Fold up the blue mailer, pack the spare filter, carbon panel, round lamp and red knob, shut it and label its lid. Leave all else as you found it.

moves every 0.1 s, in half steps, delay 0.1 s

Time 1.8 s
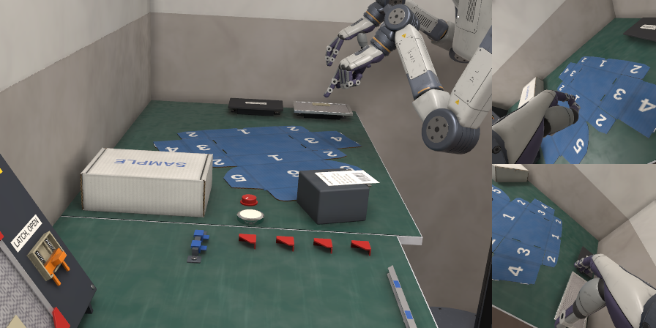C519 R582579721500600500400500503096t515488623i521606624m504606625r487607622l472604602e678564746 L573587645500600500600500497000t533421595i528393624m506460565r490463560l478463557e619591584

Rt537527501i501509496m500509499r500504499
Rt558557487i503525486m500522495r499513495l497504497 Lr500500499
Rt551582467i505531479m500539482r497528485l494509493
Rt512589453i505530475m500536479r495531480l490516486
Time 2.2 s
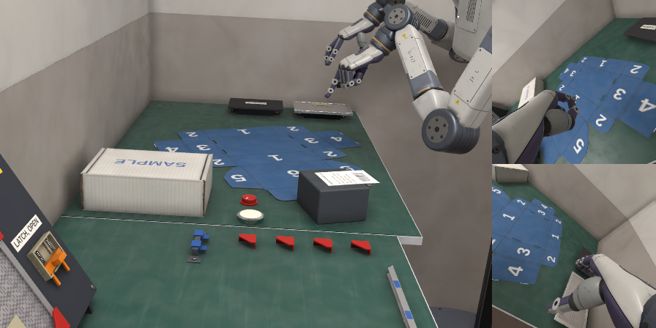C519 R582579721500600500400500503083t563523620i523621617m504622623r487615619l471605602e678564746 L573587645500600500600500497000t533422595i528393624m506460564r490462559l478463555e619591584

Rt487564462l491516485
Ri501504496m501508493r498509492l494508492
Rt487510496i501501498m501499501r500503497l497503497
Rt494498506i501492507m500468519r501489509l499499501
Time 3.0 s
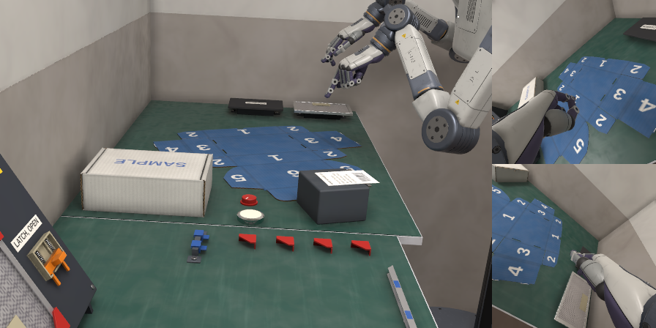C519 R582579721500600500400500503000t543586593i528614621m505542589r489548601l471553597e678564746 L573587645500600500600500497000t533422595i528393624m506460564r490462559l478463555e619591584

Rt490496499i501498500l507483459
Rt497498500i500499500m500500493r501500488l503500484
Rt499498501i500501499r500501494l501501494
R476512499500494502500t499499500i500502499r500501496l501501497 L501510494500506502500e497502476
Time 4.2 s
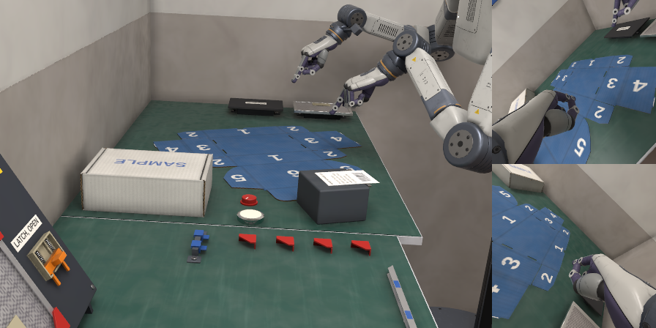C519 R550595719493600497403493477000t532578594i528607624m505540564r490537559l478537555e651567750 L576601636491600503595509470000t533422595i528393624m506460564r490462559l478463555e626593554

R403548494497478508500 L506538471503524508500
R406548494497478510500 L508538471503524508500
R406546494499478510500 L509538473503524506500
R404548494499478508500 L509542475503520506500
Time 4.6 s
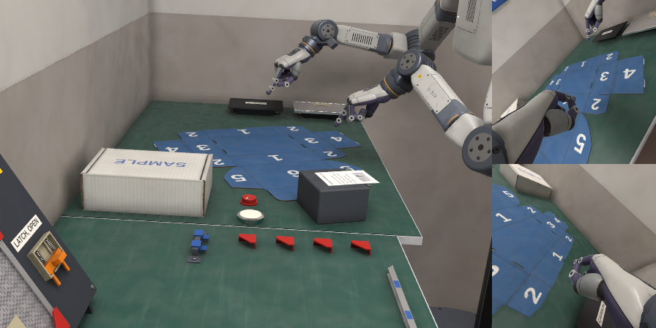C519 R530605718489599494408487462000t532578594i528607624m505540564r490537559l478537555e635570744 L577609630488599507588514454000t533422595i528393624m506460564r490462559l478463555e630588538

R403548494499478508500 L505548479503516506500
R427562495499484506500 L504558485502510504500
R463584497 L501566494
R494576499 L502552500500502500500
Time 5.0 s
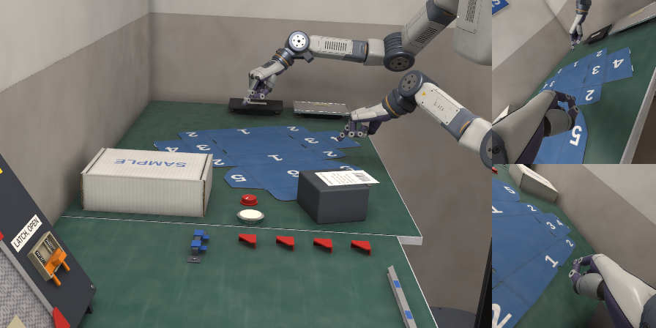C519 R513617717486599491415483450000t532578594i528607624m505540564r490537559l478537555e620573735 L578619626485598510582518446000t533422595i528393624m506460564r490462559l478463555e635585530

R502538500 L502526502
hold
R500500500
hold
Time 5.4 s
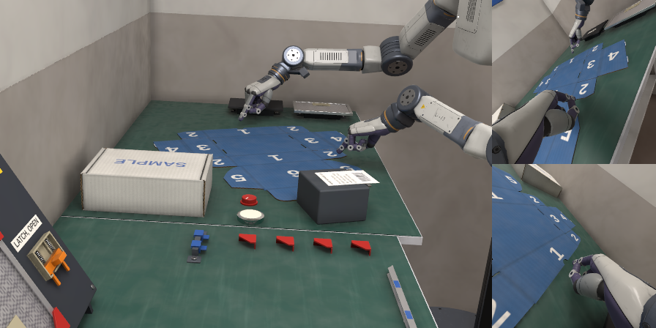C519 R513624717485599491415483450000t532578594i528607624m505540564r490537559l478537555e620574734 L578625626485598510582518445000t533422595i528393624m506460564r490462559l478463555e636586530

R500502500 L498502500
R498512498 L494512501
R498526496 L492522499
R498534496 L494532499e498500500
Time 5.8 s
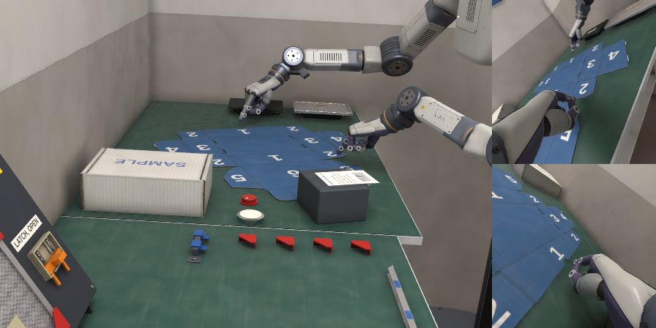C519 R513626717485599491415483450000t532578594i528607624m505540564r490537559l478537555e620575733 L577626626485598510582518445000t533422595i528393624m506460564r490462559l478463555e636586531

R500532498 L498532500
R500520500 L500522500
Li501497498
R500510500i501503498 Li501497498
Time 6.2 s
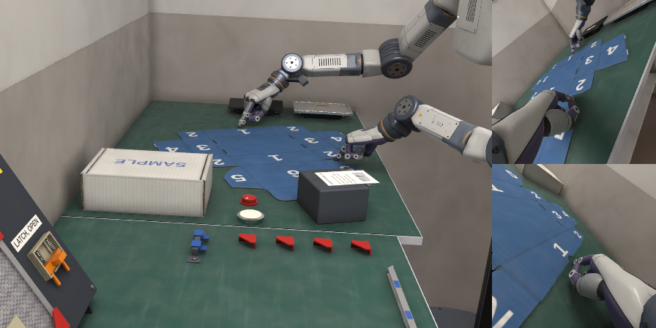C519 R513630717484598491415482450000t532578594i528608623m505540564r490537559l478537555e619576731 L577630626485598510582519445000t533422595i528392623m505460564r490462559l478463555e636586531

Ri501502498 Li502497498
Ri501503497 Li502497497
R503508494 L492506499
R506506483i501502496 L480504499i501498496
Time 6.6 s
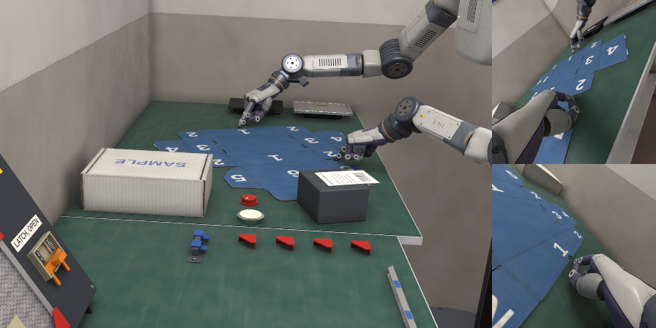C519 R513631717484598491415482451000t532578594i529610622m505540564r490537559l478537555e620576731 L577631626484598510582519445000t533422595i529390622m506460564r490462559l478463555e636586531

R507504477i501502496 L474500499i501498496
R507500479i501500498 L478500499i500499497
R517500494 L492500497i500497499
R534498512i500499501 L501498496i499500501
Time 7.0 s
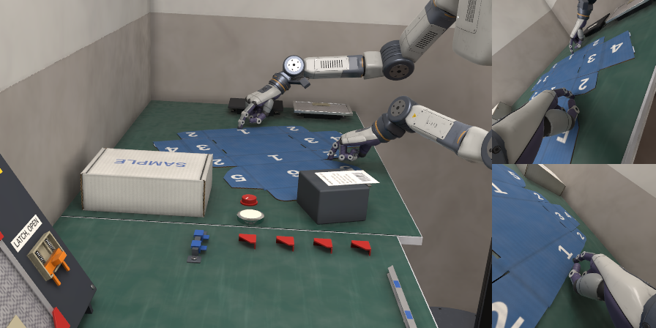C519 R514631713485598491415483451000t532578594i529612618m505540564r490537559l478537555e622577731 L573631626485598510582518445000t533422595i530389618m506460564r490462559l478463555e633586531

R558498527i500498502 L511498491i499500502
R581500536 L516498486
R597502538i500497502 L516500482i500500501
R603502534i501497502 L514500480i500499500
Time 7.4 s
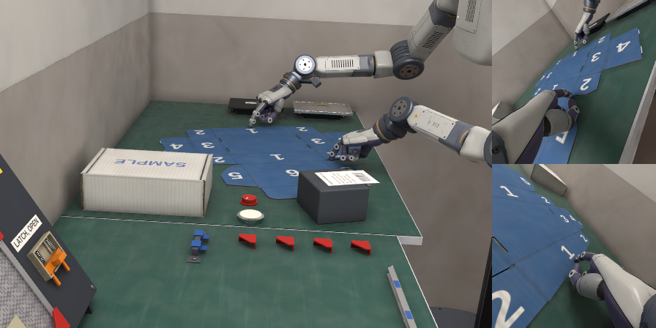C519 R527631719485599492415483451000t532578594i529613619m505540564r490537559l478537555e637576739 L575631624485598510582518445000t533422595i529389620m506460564r490462559l478463555e635584528

R606502527i501496502 L507502475i500499500
R607502519i501496503e602478528 L501502474i500500501
R608502509i501498501 L494500468
R609502499i501496502 L488500465i500501501
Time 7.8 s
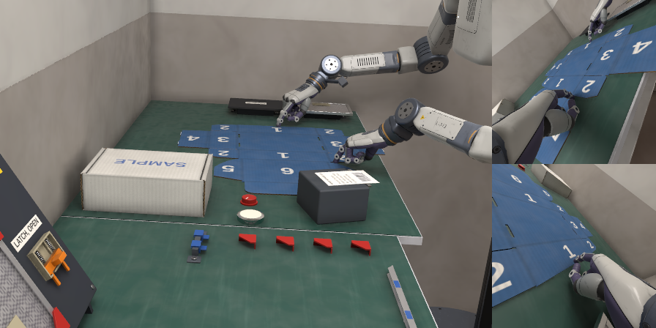C519 R549631723485598492415482451000t532578594i528611621m505540564r490537559l478537555e658571745 L576631618485598510582518445000t533422595i529390621m506460564r490462559l478463555e637581523

R607502489i502496502 L477502465
R608502478i502496502 L467502464
R603504467 L457502463
R599504455 L447502464
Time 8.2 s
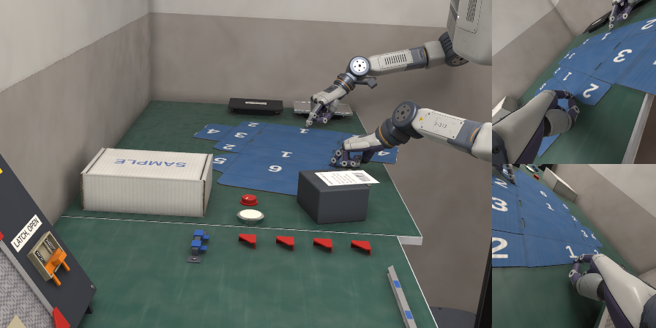C519 R571630720484598491415482451000t532578594i528610622m505540564r490537559l478537555e678564746 L571631611485598510582518445000t533422595i529391622m506460564r490462559l478463555e634577518

R592504444e581484472 L436502468e458478487
R583504435i502498500e574494461 L426502473i500499499e449480492
R567504427e563506452 L415502478e442484503
R550504419e551518443 L407502485e439486512
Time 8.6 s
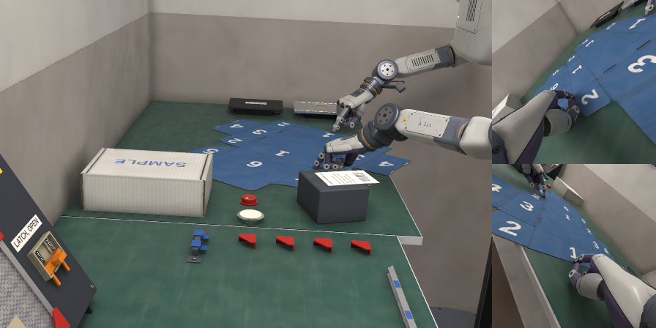C519 R589631709484598491415482451000t532578594i529609622m505540564r490537559l478537555e693562738 L557631605485598510582518445000t533422595i529390621m506460564r490462559l478463555e625573516

R535504411e540532431 L398502491
R521504409e529542424 L395502497
R504504405e514552418 L393500499i500501500
R490502404i502499500e501556413 L394500503i500501501
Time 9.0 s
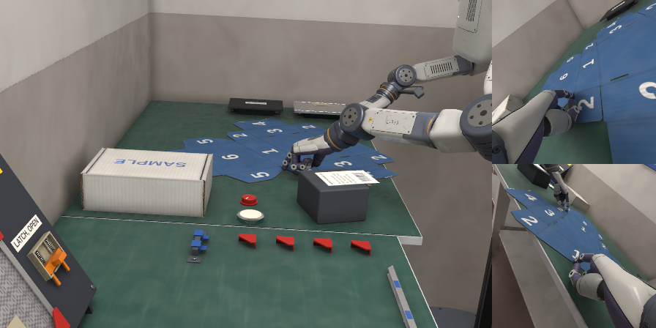C519 R595631691484598491415482451000t532578594i529609621m505540564r490537559l478537555e700570723 L536631603485598510582518445000t533422595i529390621m506460564r490462559l478463555e610570522

R478504402e486560407 L390500506
R470504403i501500500e476560406 L392502509i500501501
R467502413i500501500e471552417 L406502510i499500500
R470502433e472540437 L431502509
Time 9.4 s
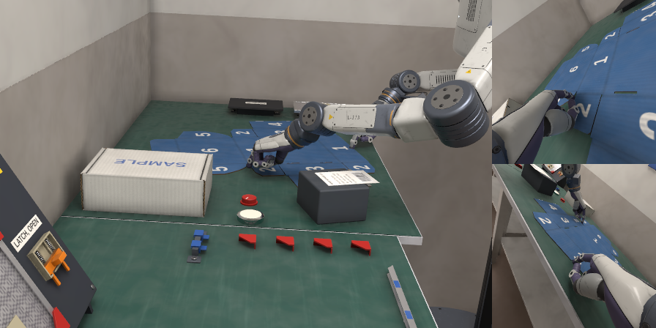C519 R591631671485598491415482451000t532578594i530608621m505540564r490537559l478537555e696581705 L514631605485598510582518445000t533422595i529391622m506460564r490462559l478463555e596566531

R479502458i500500501e479524460 L456500505
R490502483e490510483 L482502504
Ri500501500e495504495
L500502500
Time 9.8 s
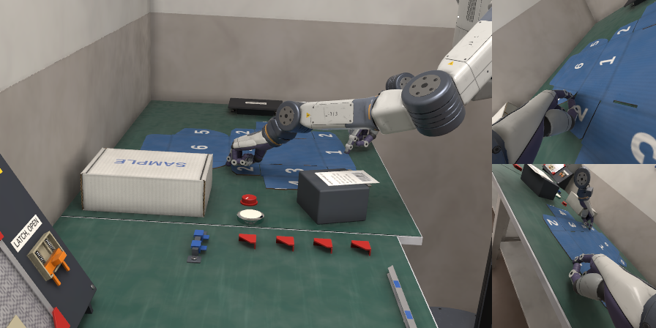C519 R587630664485598491415482451000t532578594i529608622m505540564r490537559l478537555e693584700 L507631606485598510582518445000t533422595i528390621m506460564r490462559l478463555e592565535

Ri500502499
R500498500 L498494498i501500500
R508472501 L497468490
R516442502 L496440484
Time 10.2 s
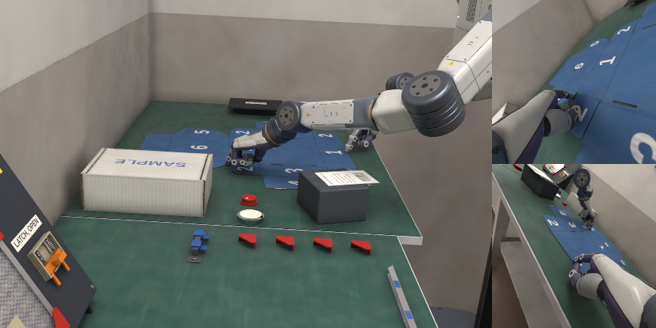C519 R588628664485598491415483451000t532578594i529610621m505540564r490537559l478537555e694584700 L506628606485598510582518445000t533422595i529390621m506460564r490462559l478463555e592564533

R514424500 L496422486
R506426499 L499428494
R500454500e495504495 L498454500
R498484502e498502496
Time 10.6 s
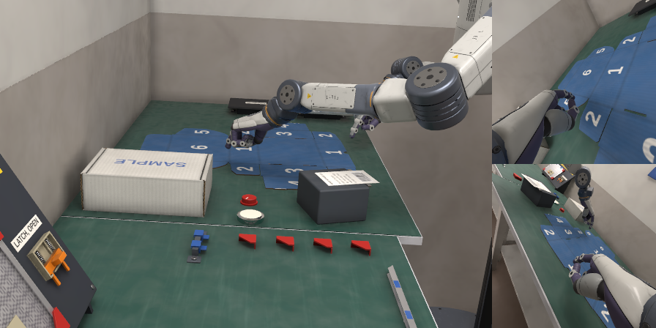C519 R590615664485598491415483451000t532578594i529610621m505540564r490537559l478537555e695583700 L506615604485598510582518445000t533422595i529390621m506460564r490462559l478463555e591559529

Re500500498 L500500500
hold
hold
Lt500502503i499500501
